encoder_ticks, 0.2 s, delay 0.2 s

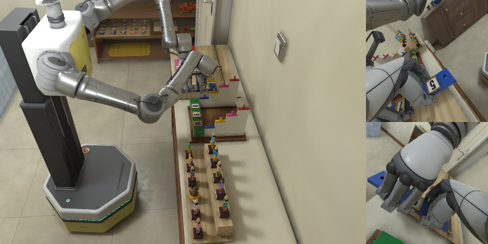R joints 66 16 -50 78 82 -71 -35, 657 117 68, 2 2 -100, -12 99 2, 39, tips 14 23 134, 25 78 135, 7 79 135, -11 78 131. L joints 97 58 -114 119 96 -17 -15, 573 105 70, 7 0 -100, -12 99 0, 43, tips 13 -18 134, 25 -77 135, 7 -77 135, -11 -77 131. Torso joints 670. Base. Camera 605 -1189 1045, -2 73 -68, 100 4 1
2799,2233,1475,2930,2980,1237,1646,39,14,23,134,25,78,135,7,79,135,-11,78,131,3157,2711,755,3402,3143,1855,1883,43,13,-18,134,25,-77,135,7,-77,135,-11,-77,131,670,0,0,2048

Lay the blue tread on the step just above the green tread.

2799,2233,1475,2930,2980,1238,1646,25,15,38,131,25,70,134,6,76,134,-11,77,131,3160,2715,759,3404,3149,1851,1880,56,12,-13,134,25,-86,135,7,-86,135,-11,-87,131,670,0,0,2048
